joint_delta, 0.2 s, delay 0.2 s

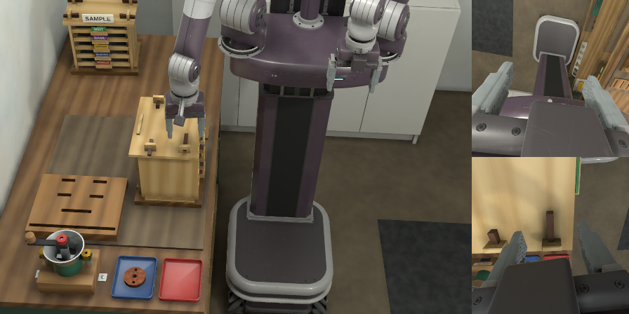R joints 27 -3 54 101 -4 32 150, 311 -324 262, -6 -1 -100, -13 99 0, 69. L joints -26 -14 18 126 0 50 26, 273 87 413, 0 0 -100, 0 -100 0, 94. Torso joints 901. Base. Camera 1536 -192 1457, -69 0 -72, -3 100 3

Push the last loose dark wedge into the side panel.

R507496467567506419130499 L500490518490500501500500 B500500500
